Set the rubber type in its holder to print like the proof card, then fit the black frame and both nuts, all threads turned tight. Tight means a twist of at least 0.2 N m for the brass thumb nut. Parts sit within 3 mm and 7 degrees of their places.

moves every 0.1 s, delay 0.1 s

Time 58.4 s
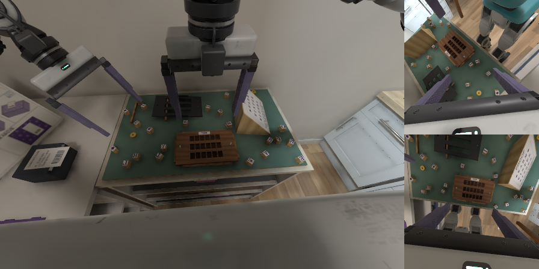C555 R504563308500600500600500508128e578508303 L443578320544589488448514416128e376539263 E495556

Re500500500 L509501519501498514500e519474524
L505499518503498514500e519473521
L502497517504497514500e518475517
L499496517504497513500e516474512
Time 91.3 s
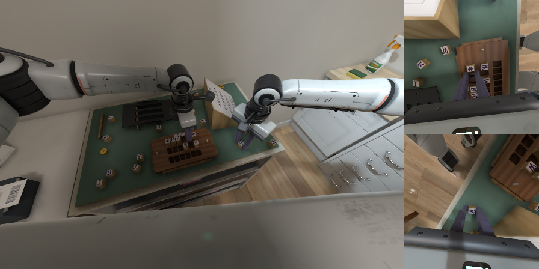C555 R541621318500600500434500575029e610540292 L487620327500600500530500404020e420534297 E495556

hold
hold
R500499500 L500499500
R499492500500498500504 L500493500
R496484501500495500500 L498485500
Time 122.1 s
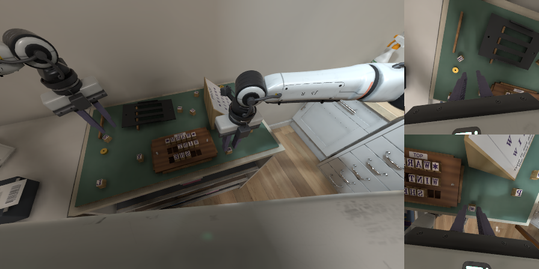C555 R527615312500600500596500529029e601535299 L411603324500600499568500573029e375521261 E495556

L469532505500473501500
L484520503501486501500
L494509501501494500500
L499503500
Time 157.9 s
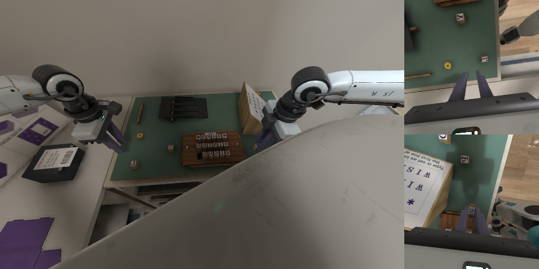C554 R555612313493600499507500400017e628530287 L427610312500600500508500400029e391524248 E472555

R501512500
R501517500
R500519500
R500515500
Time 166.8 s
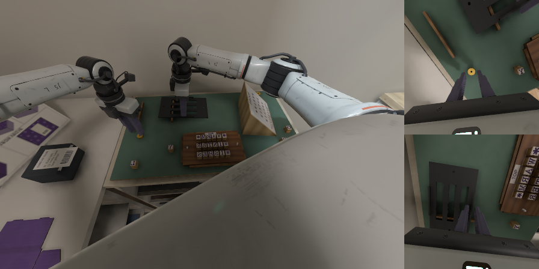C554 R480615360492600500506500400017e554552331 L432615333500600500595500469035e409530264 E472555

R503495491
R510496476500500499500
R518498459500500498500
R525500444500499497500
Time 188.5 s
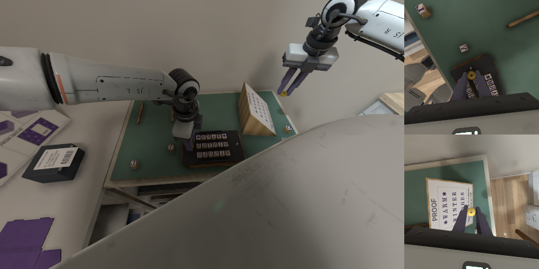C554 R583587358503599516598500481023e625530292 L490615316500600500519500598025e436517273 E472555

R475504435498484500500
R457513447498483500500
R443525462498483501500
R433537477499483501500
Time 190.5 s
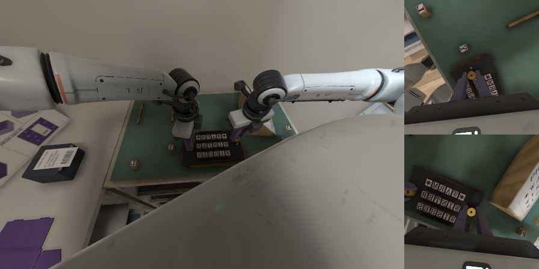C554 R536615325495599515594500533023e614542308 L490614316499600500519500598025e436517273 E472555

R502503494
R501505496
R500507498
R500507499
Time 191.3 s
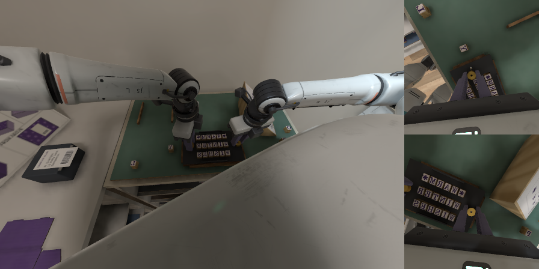C554 R537618322495599515594500533023e614542307 L490614316499600500519500598025e436517273 E472555

hold
hold
hold
hold
hold
R500501500500500500512
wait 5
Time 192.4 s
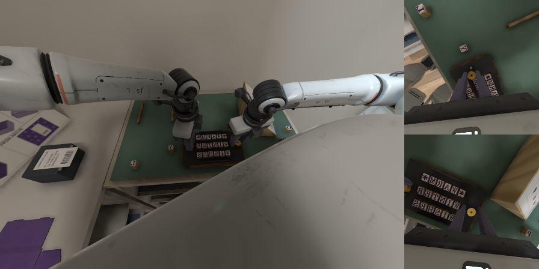C554 R537619322495599514594500533035e614542307 L490614316499600500519500598025e436517273 E472555

R500497500
R500493500
R500490499498502500500
R501489498495504499500
R501491498493505498500
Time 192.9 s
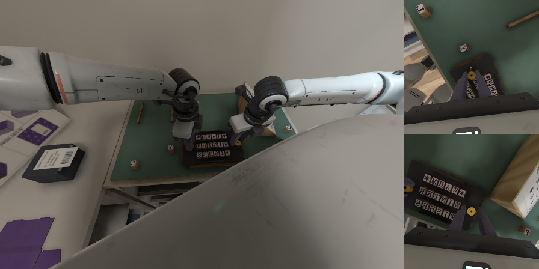C554 R537616322495599513595500532035e615542307 L490614317499600500519500598025e436517273 E472555

R501496498491506497500
R501500498492506498500
R500501499495504499500
hold
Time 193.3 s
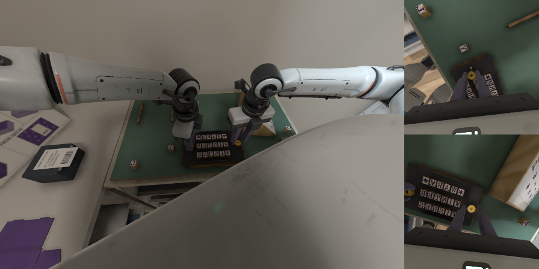C554 R537614321499600502597500524035e612542309 L490614316499600500519500598025e436517273 E472555

R500500500
hold
hold
hold
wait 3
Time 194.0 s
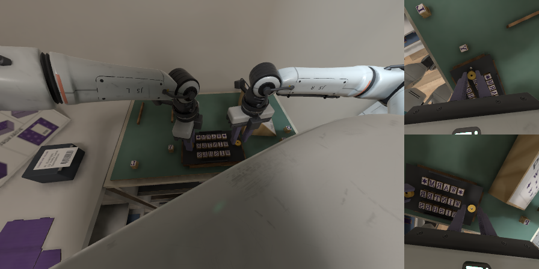C554 R537614321499600500597500522035e612543310 L490614316499600500519500598025e436517273 E472555

R500501500e499497501 L498501501
R500503500 L495501501
R500504500 L492501501
R500505499 L492502502
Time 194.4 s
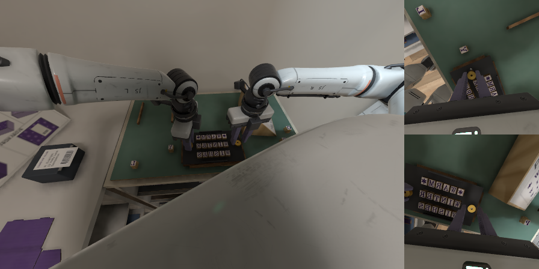C554 R537615321500600500597500522035e612542310 L488615317500600500519500598025e435517273 E472555

R500506500 L494504502
R500507500 L496506501
R500506500 L498506500
R500504500 L499506500
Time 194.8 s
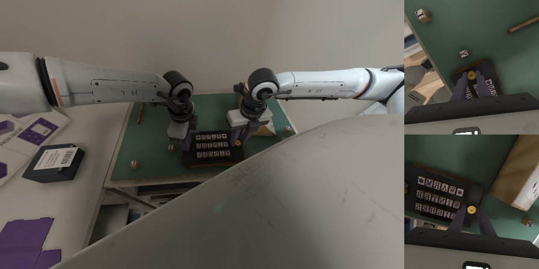C554 R537617321500600500597500522035e612543310 L486617317500600500519500598025e434518273 E472555

R500502500 L500505500
R500501500500500499465 L500504500
hold
hold
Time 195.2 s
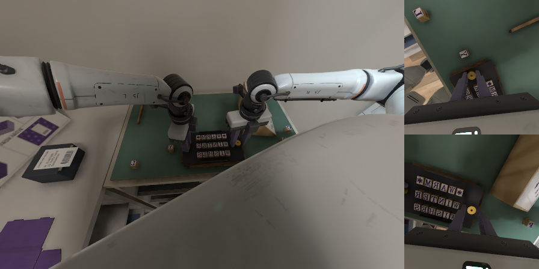C554 R537618321500600500597500522035e611543310 L486618318499600500519500598025e434520273 E472555

hold
hold
hold
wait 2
R500500500500502501500
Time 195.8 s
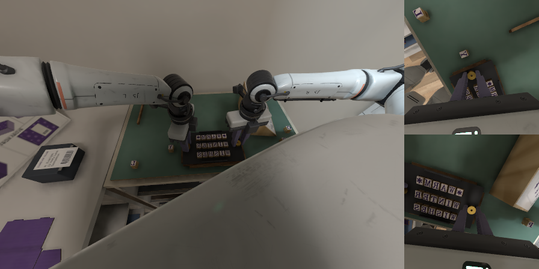C554 R537618321500600500597499522024e611543310 L486618317499600500519500598025e434519273 E472555

R500500500500512501500
R500500500499525500500 L500501500500502500500
R500500500499539500500 L500501500500512500500
R500501500500551500500 L500501500500525500500
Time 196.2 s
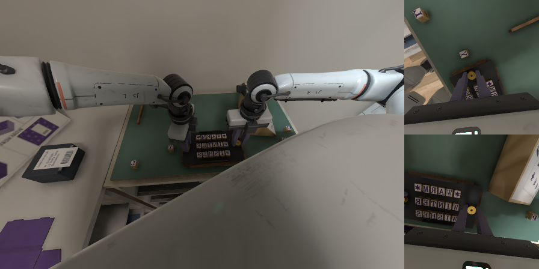C554 R537618321500600500600500503024e611543310 L486618317499600500520500598025e434520273 E472555

R500501500501556500500 L500501500500540500500
R500501500500556500500 L501501500500552500500
R499501500500556500500 L500501500500556500500
R499501500500557500500 L500501500500557500500
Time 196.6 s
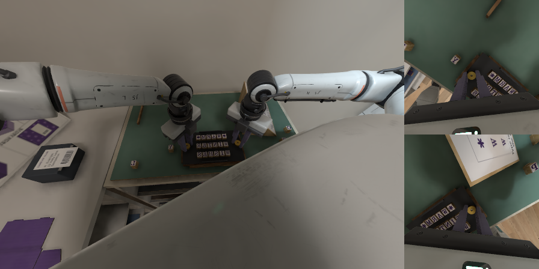C554 R537618321500600500571500430023e611544310 L486618317499600501569500572025e432522273 E472555

R499501500500557500500e500498501 L500501500500558500500
R499501500500557500500 L500501500500558500500
R499501500500557500500 L500501500500557500500
R499501501500557500500 L500501500500557500500
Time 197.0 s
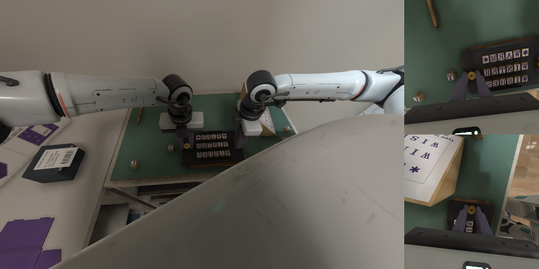C554 R537618321500600500493500400023e611544310 L486618317500600501600500493025e430525273 E472555

R499501501500557500500 L500501500500558500500
R499501501501557500500 L500502500500558501500
R499501501501556500500 L500502500500557501500
R499502501501556500500 L500501500500557500500
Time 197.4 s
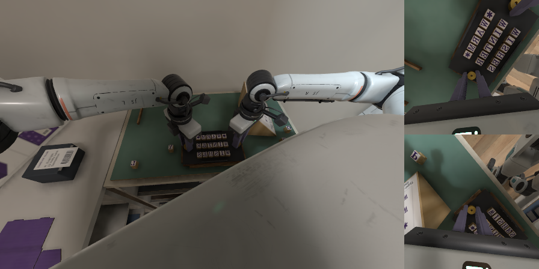C554 R537618321500600500420500441023e611545310 L486619317500600500559500419025e429528273 E472555

R500502501500557500500 L500501500500558500500
R500502501500557500500 L500501500500558500500
R500502501501557500500e499498501 L500501500500557500500
R500502501501557500500 L500501500500557500500e500501500
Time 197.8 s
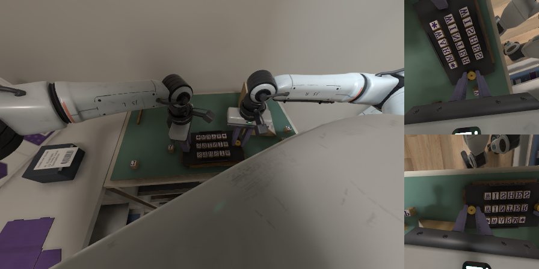C554 R537619321500600499402500522023e611546309 L486619317500600500476500403025e429530273 E472555

R500502501500557500500 L500501500500558500500
R500502501500555500500 L500502500500556500500
R500502501500545500500 L500502500500545500500
R500502501500532500500 L500502500500533500500
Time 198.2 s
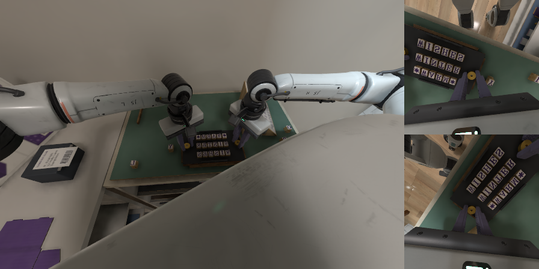C554 R537618321500600500452500588023e611545310 L486618317500600500411500455025e428531273 E472555

R500502501500517500500 L500502500500518500500
R500502501500506500500
hold
hold
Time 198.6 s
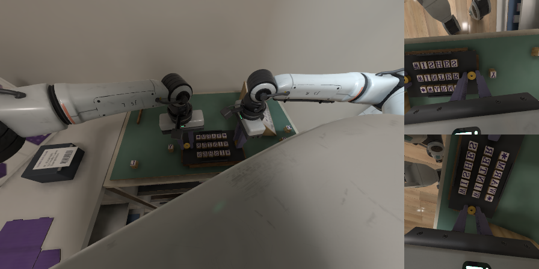C554 R537618321500600500481500598023e611546310 L486618317500600500401500485025e428531273 E472555

R500502500500500500512 L500502501500500500510
hold
R500502500500499500500
hold
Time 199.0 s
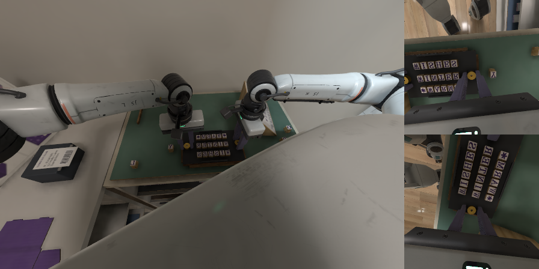C554 R537618321500600500482500598035e611546310 L486618317500600500401500485035e428531273 E472555

R500500500500497500500 L501500500500497500500
R500500500500487500500 L501499499500487500500
R500500501500475500500 L500499500500474500500
R500500501500460500500 L500500500500459500500
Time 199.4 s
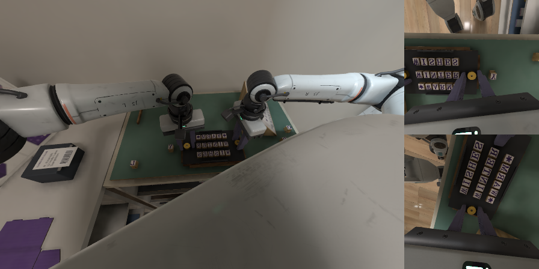C554 R537618321500600500468500595035e611546310 L486618317500600500404500472035e428532273 E472555

R500500500500448500500 L500500500500448500500
R500500500500443500500 L500500500500443500500
R500500500500442500500e501495500 L500500500500442500500e502493499
R500500500500441500500 L500500500500442500500
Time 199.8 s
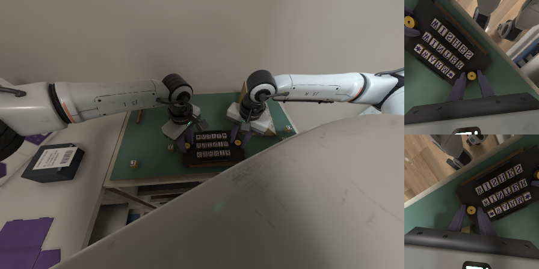C554 R537619321500600500411500545035e611546310 L486618317500600500452500412035e429531273 E472555

R500499500500441501500 L500499500500442500500
R500500500500442500500 L500500500500442500500
R500500500500442500500 L500500500500442500500
R500500500500441500500 L500500500500442500500
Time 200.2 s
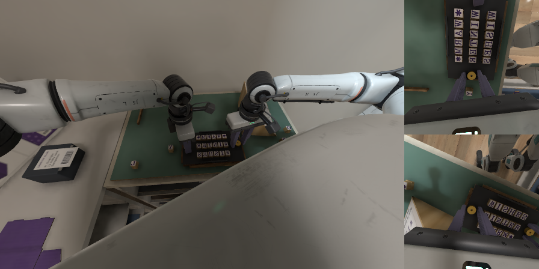C554 R537619321500600500409500459035e611545310 L486619317500600500538500407035e430529273 E472555

R500500500500442500500 L500500500500441500500
R500500500500442500500 L500500500501441500500
R500500500500441500500 L500500501501442500500
R500499500500442500500 L500500500500442500500e504491500
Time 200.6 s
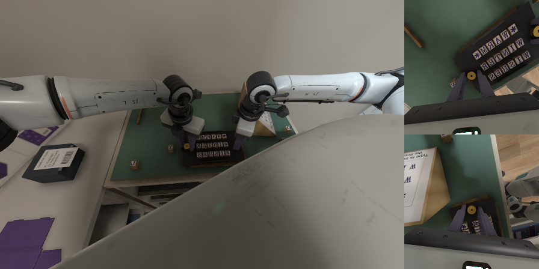C554 R537619321500600500475500403035e611545310 L486619317500600501596501471035e430527273 E472555

R500500500500442500500e500496501 L500500500500442499500
R500500500500441500500 L500499500500442500500
R500499500500441500500 L500499500500442500500
R500500500499442500500 L500500500500442500500
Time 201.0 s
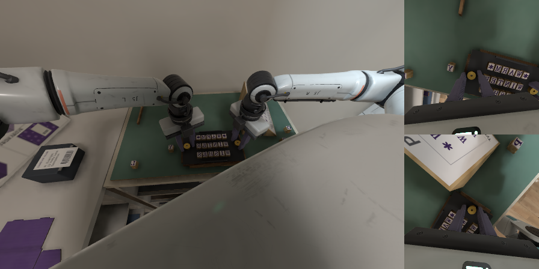C554 R537619321500600500559500420035e611544310 L486619317500600500583500556035e432523273 E472555

R500500500499442500500 L500500499500442500500
R500500500500442500500 L500500500500441500500
R500500500500444500500 L500500500500443500500
R500500500500454500500 L500500500500454499500
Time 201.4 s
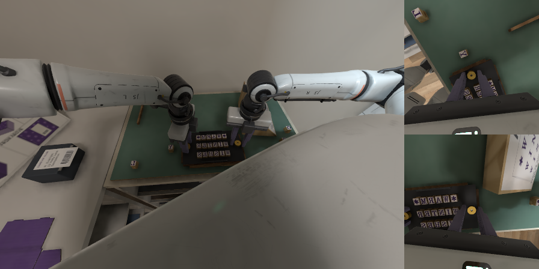C554 R537619321500600500600500494035e611544310 L486619317500600501509499600035e433520273 E472555

R500500500500467500465 L500500500500468499465
R500500500500482500500 L500500500499483500500
L500500500
L500500500500499500500
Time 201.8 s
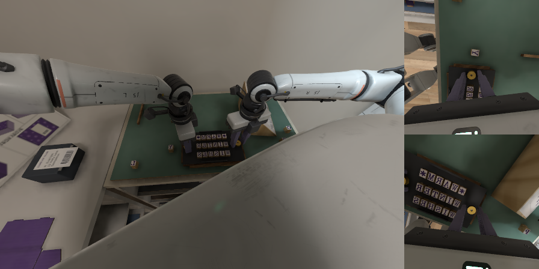C554 R537619321500600500593500536030e611544310 L486618318500600500469500595035e435518273 E472555

hold
hold
R500500500500502500500 L500500500500502500500
R500500500500512500500 L500500500500513500500
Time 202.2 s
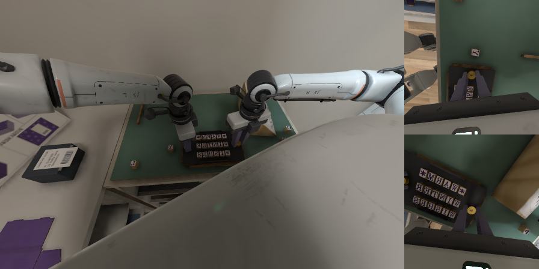C554 R537619321500600500594500535024e611544310 L486618317500600500469500595023e435518273 E472555

R500500500500525500500 L500500500500526500500
R500500500500541500500e499497501 L500500500500540500500
R500500500500552500500 L500500500500552500500
R500500500500557500500 L500500500500557500500
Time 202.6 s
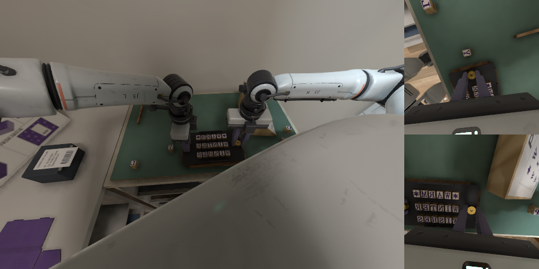C554 R537618321500600500599500488023e611543310 L486618317500600500516500599023e433520273 E472555

R499500500500558500500 L500500500501558500500
R499500500500559500500 L500500501501559500500
R499500500500559500500 L500500501500559500500
R499500500500558500500 L500500501500558500500
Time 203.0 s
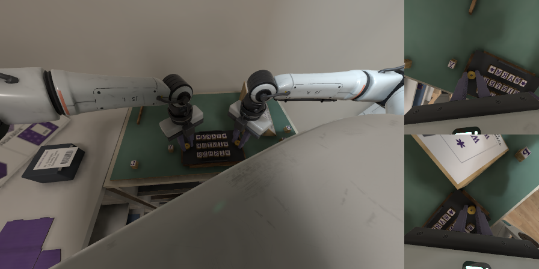C554 R537618321500600500554500416023e611544310 L486618317500600500587500550023e431524273 E472555

R499500500500558500500 L500500501500558500500e499503500
R499500500500559500500 L500500501500559500500
R499500500500559500500 L500500501501559500500
R499500501500558500500 L501500501501558500500
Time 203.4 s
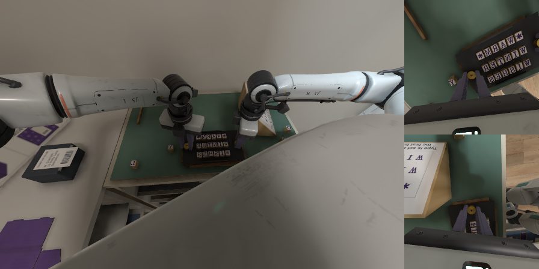C554 R537619321500600500468500405023e612545310 L486619317500600500593500464023e430526273 E472555

R499500501500558500500e499499501 L501500501500558500500
R499500501500559500500 L501500501500559500500
R499500501500559500500 L501500501500559500500
R499500501500558500500 L501500501500559500500
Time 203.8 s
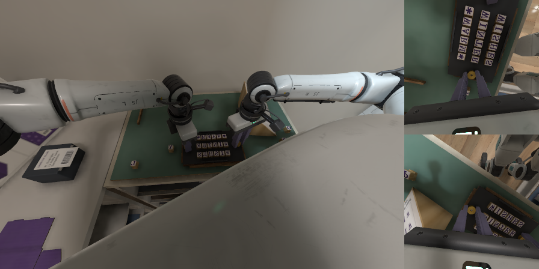C554 R537619321500600500406500465023e611545310 L486619317499600500531500405023e429529273 E472555

R499500501500558500500 L501500500500559500500
R500501501500559500500 L501501500500558500500
R500501501500559500500 L501501500500558500500
R500501501500559500500 L501501500500559500500
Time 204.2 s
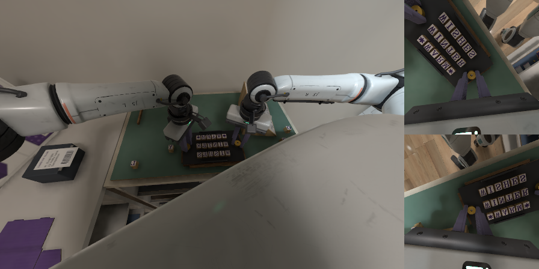C554 R537619321500600500414500550023e612546309 L486619318500600500446500416023e429531273 E472555

R500501501500556500500e499499501 L501501500500557500500
R500501501500546500500 L501501500500546500500
R500501501500533500500 L501501500500533500500
R500501501500518500500 L501501500500518500500
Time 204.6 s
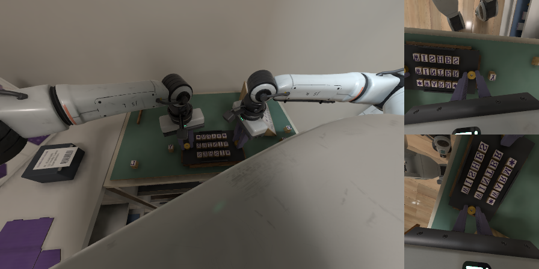C554 R537618321500600500472500596023e612545309 L486618318500600500403500476023e428532273 E472555

hold
L500501500500501500500
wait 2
R500501500500500500512 L500500499500500500512
hold
